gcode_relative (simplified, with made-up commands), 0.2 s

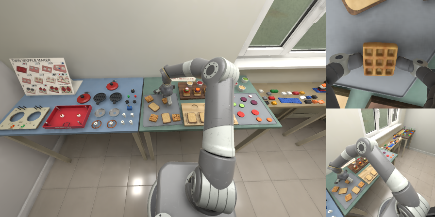R 681 160 24, 2 1 -100, 92 39 3, 51, tips 0 -40 163, 30 104 171, 0 34 162, -30 104 172. Base. Camera 15 159 778, 61 2 -79, 4 -100 0

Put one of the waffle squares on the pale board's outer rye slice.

G91 G1 X-7.0 Y-8.4 Z17.5 A0.1 B-0.1 C-1.0 S35.9
